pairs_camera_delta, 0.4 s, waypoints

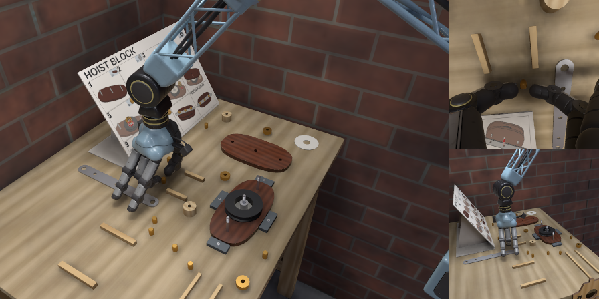R -162 73 973, -2 78 63, -64 48 -60, 17, tips 0 -21 158, 30 123 158, 0 19 160, -30 123 159. Camera 688, 2 -78 -63

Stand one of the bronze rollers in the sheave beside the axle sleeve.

position x=+0 y=+3 z=+2 rotation rx=-0.5 ry=+0.3 rz=-0.3 grip=-4 thumb thumb_x=+0 thumb_y=+3 thumb_z=+0 index index_x=+0 index_y=+2 index_z=-1 middle middle_x=+0 middle_y=-3 middle_z=+0 ring ring_x=+0 ring_y=+2 ring_z=-2
